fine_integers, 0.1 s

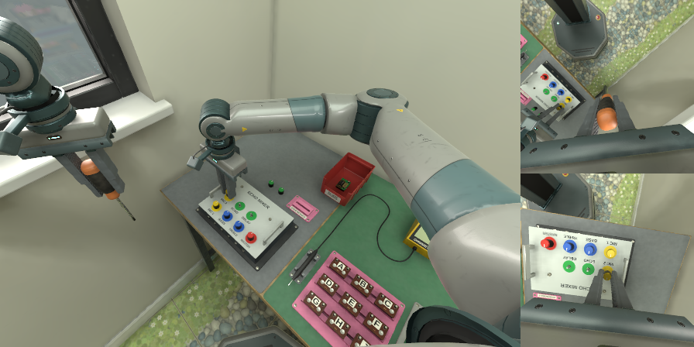R 556 -8 70, 0 0 -100, 82 57 0, 18. L 477 227 255, 1 0 -100, -3 100 0, 29. Base. Head -12 49. Camera 132 -15 629, 64 -14 -75, -21 -98 0
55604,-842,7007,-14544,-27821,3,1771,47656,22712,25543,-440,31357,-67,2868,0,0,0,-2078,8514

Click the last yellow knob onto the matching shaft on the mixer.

55586,-833,6413,-14544,-27824,-15,0,47660,22703,25569,-439,31357,-67,0,-3,11,2,-2062,8507
